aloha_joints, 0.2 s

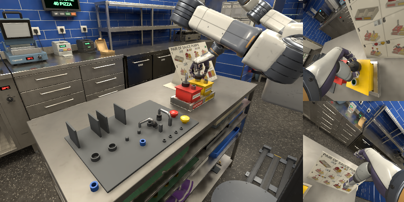R joints 113 24 -69 72 -107 101 -136, 623 -125 445, 0 0 -100, 100 0 0, 96, tips 15 -12 123, 21 106 124, 4 106 125, -13 107 122, -28 104 102. L joints 112 10 -108 113 77 -95 135, 469 8 137, 2 0 -100, -83 -56 -2, 34, tips 15 -21 124, 23 -71 125, 6 -70 125, -10 -43 56, -22 -42 51. Torso joints 660. Base. Camera -23 786 421, 67 -59 -45, -66 -75 0
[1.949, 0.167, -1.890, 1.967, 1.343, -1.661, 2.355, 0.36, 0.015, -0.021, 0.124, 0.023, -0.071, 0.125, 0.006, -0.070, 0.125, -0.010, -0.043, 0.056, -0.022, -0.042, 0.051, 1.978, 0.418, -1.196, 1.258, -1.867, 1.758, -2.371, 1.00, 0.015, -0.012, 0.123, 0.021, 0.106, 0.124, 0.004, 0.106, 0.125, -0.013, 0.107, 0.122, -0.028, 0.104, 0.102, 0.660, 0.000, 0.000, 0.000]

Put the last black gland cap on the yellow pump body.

[1.938, 0.164, -1.898, 1.968, 1.330, -1.657, 2.363, 0.21, 0.015, -0.039, 0.120, 0.022, -0.061, 0.123, 0.006, -0.061, 0.123, -0.011, -0.043, 0.056, -0.021, -0.041, 0.052, 1.978, 0.418, -1.196, 1.258, -1.867, 1.758, -2.371, 1.00, 0.015, -0.012, 0.123, 0.021, 0.106, 0.124, 0.004, 0.106, 0.125, -0.013, 0.107, 0.122, -0.028, 0.104, 0.102, 0.660, 0.000, 0.000, 0.000]
